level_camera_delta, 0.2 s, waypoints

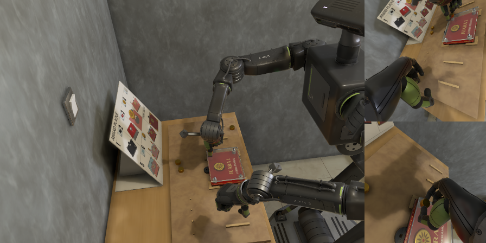R 10 947 1048, 0 100 0, 10 0 100, 9, tips 18 30 106, 18 63 107, 6 45 63, -10 41 57, -22 41 51. L 61 862 679, 0 100 1, 73 1 -69, 21, tips 17 -21 107, 17 -72 108, 6 -44 74, -10 -40 67, -22 -39 60. Base. Camera 992, -7 59 80, 99 11 0

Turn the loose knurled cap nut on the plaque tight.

R500501498499557500491t500504498i501493497m500500500r500501499l501500500 L500500500500500500501t501500500m500500500r500500500l500500500 B500500500
